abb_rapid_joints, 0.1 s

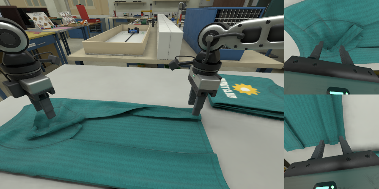R joints 121 31 -117 95 -61 81 -34, 443 -132 859, -7 0 -100, 100 -1 -7, 46. L joints 136 68 -125 115 105 -95 18, 366 331 870, -3 8 -100, -40 -91 -6, 51. Torso joints 233. Base. Head 6 36. Camera 127 9 1122, 81 8 -58, 10 -100 0
T_ROB_R: MoveAbsJ [120.9,30.5,-116.9,95.3,-61.0,80.7,-34.2], vmax, fine, tool0;
T_ROB_R: g_MoveTo 46.2;
T_ROB_L: MoveAbsJ [135.6,68.3,-125.3,115.3,105.0,-95.2,18.2], vmax, fine, tool0;
T_ROB_L: g_MoveTo 51.1;
Set_torso [232.9];
Set_base [0.0,0.0,0.0];
Set_head [5.6,35.6];

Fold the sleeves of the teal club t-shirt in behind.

T_ROB_R: MoveAbsJ [120.0,28.9,-116.4,92.6,-59.4,82.5,-35.3], vmax, fine, tool0;
T_ROB_L: MoveAbsJ [134.6,67.1,-125.0,113.2,105.6,-94.4,26.1], vmax, fine, tool0;
Set_head [5.8,35.8];
